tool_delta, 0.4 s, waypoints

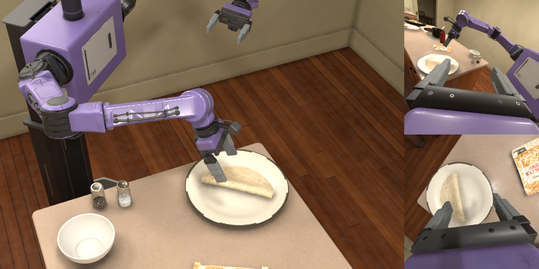R 66 1137 1091, 39 91 -12, -30 1 -95, 94. L 72 1029 1560, -40 7 -91, -91 -12 39, 94. Camera 1311, 0 69 73, 100 0 0

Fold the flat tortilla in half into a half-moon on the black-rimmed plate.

done
